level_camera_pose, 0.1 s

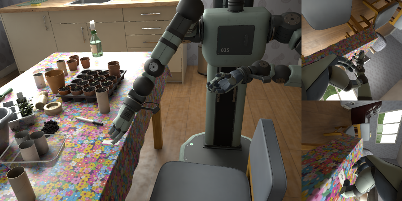R -159 526 709, -56 82 10, -19 -1 -98, 22, tips 13 15 91, 13 63 92, 5 37 62, -9 34 55. L 190 380 807, -76 -52 -40, 57 -82 -1, 30, tips 13 -18 104, 20 -61 105, 5 -61 105, -9 -34 55. Camera 548, -3 48 88, 100 7 0
R460631427444582510481499402022t500500500i500500500m500500500r500500500 L548595452424448460557418499030t500500500i500500500m500500500r500500500

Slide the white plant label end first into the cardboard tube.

R460632427444582510481499402022i500500499 L547595452424448460557418499031m501500500
